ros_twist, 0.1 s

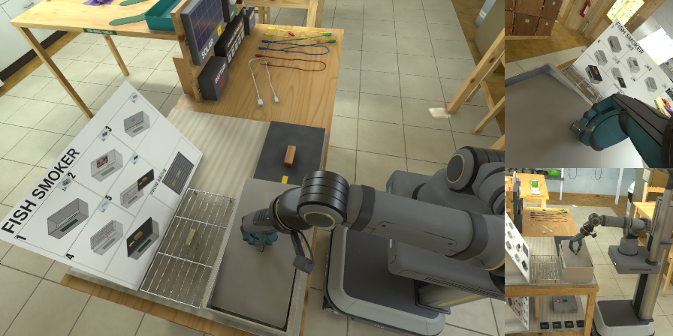R 491 255 140, -7 3 -100, 100 -5 -7, 7, tips 13 29 104, 20 49 105, 5 49 105. Base. Camera 428 431 655, 20 -55 -81, -96 -26 -6

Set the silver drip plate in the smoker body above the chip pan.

twist: {linear: {x: -0.002, y: 0.002, z: -0.028}, angular: {x: 0.04, y: -0.15, z: 0.00}}
gripper: {position: 0.000}
thumb: {thumb_x: 0.000, thumb_y: 0.000, thumb_z: 0.000}
index: {index_x: 0.000, index_y: 0.000, index_z: 0.000}
middle: {middle_x: 0.000, middle_y: 0.000, middle_z: 0.000}
cmd_vel: {linear: {x: 0.000, y: 0.000}, angular: {z: 0.00}}
